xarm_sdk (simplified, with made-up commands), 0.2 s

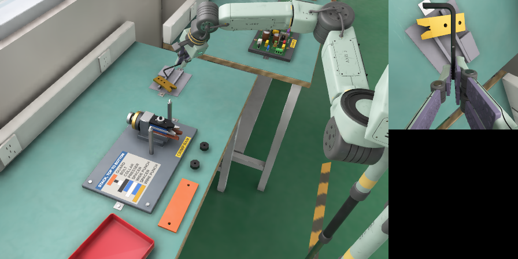R 816 -231 105, 41 -18 -90, 81 -39 44, 4. Base. Camera 344 685 806, 28 -64 -71, -89 -46 6
arm.set_servo_cartesian([816.2, -231.3, 105.2, 153.7, -0.9, 64.5])
arm.set_gripper_position(27)
base.move(0.0, 0.0, 0.0)

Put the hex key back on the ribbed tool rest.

arm.set_servo_cartesian([814.4, -251.3, 87.2, 162.7, -0.6, 42.3])
arm.set_gripper_position(1)
